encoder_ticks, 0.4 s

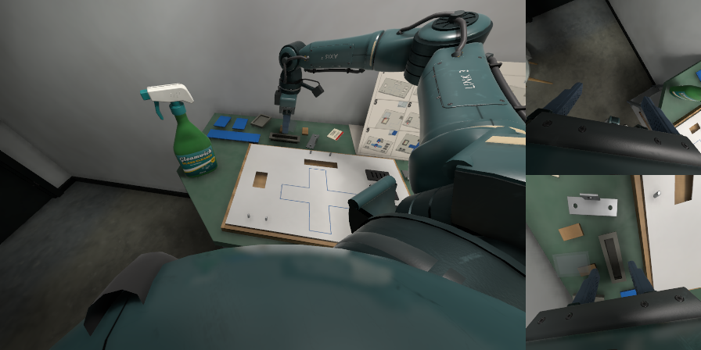R joints 111 54 -124 79 -75 78 -28, 517 -393 58, -1 -1 -100, -74 68 0, 52. L joints 140 68 -99 120 -80 99 -122, 396 302 309, 46 7 -88, 14 -99 -1, 105. Torso joints 305. Base. Head -31 49. Camera 96 -40 417, 56 -34 -76, -52 -86 0
3313,2664,642,2945,1198,2932,1729,52,3638,2821,922,3408,1142,3176,661,105,305,0,0,2048,1694,2611

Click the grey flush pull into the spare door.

3275,2662,640,2946,1186,2893,1734,52,3638,2821,922,3408,1142,3176,661,105,305,0,0,2048,1694,2611
